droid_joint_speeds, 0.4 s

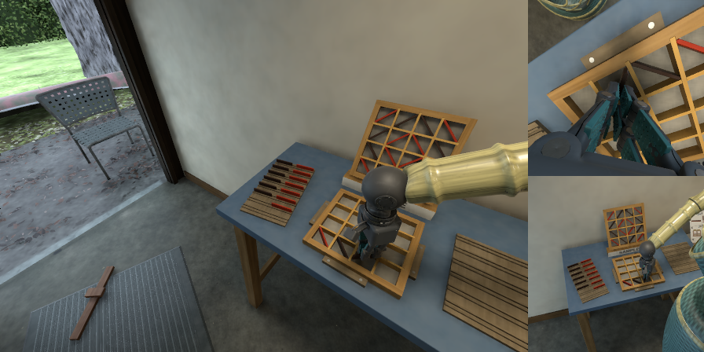R joints 135 45 40 137 96 67 -27, 542 -250 59, 3 -11 -99, 97 25 0, 5. Torso joints 593. Base. Camera 172 -46 608, 76 13 -64, 14 -99 -4

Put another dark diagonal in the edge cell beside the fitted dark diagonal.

[-0.05, -0.10, -0.03, 0.01, -0.11, 0.02, 0.10, 1.00, 0.000, 0.000, 0.000, 0.000]
